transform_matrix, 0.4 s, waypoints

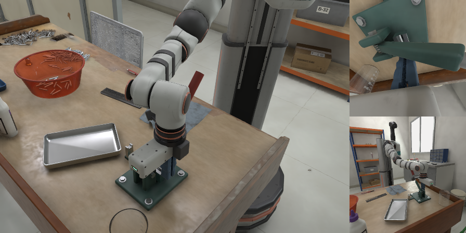R 494 -365 53, 0 1 -100, -70 71 1, 4. Camera 946 -400 578, -78 7 -62, 6 100 4
matrix: -0.710 -0.704 -0.002 0.494 -0.704 0.710 0.007 -0.365 -0.003 0.007 -1.000 0.053; gripper: 0.004

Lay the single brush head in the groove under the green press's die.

matrix: -0.710 -0.704 -0.001 0.493 -0.704 0.710 0.006 -0.365 -0.003 0.005 -1.000 0.053; gripper: 0.016
